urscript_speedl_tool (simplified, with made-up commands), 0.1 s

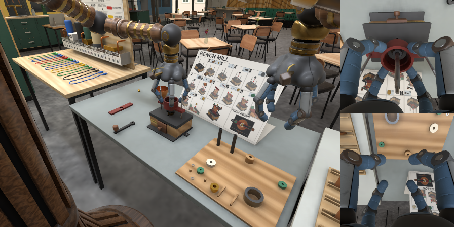R 325 296 477, 0 100 0, -6 0 100, 72, tips 0 -46 179, 46 0 179, 0 46 179, -46 0 179. L 3 405 794, 0 100 0, -100 0 -4, 65, tips 0 43 178, 43 0 178, 0 -42 178, -42 0 178. Base. Camera 1343, 0 52 85, 100 0 0

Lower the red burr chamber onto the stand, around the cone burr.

right: speedl(in_tool([0.000, 0.000, 0.000, 0.00, 0.00, 0.00]), a=5)
right: rq_move(161)
right: set_thumb([0.000, 0.000, 0.000])
right: set_index([0.000, 0.000, 0.000])
right: set_middle([0.000, 0.000, 0.000])
right: set_ring([0.000, 0.000, 0.000])
left: speedl(in_tool([0.007, -0.003, 0.092, 0.00, 0.00, 0.00]), a=5)
left: rq_move(189)
left: set_thumb([0.000, 0.000, 0.000])
left: set_index([0.000, 0.000, 0.000])
left: set_middle([0.000, 0.000, 0.000])
left: set_ring([0.000, 0.000, 0.000])
set_base([0.000, 0.000, 0.00])
